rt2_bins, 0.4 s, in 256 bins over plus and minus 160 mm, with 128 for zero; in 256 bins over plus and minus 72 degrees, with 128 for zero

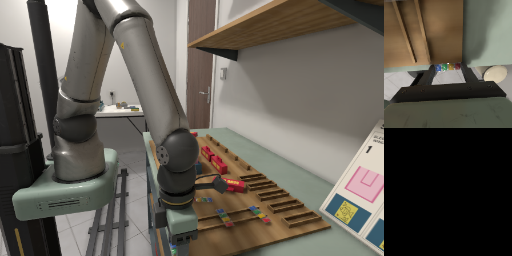R 290 -346 13, 0 0 -100, 3 -100 0, 65. Base. Camera 219 -665 364, 28 93 -26, 96 -28 3

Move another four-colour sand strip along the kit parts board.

0 129 131 140 128 128 127 127 128 128 128
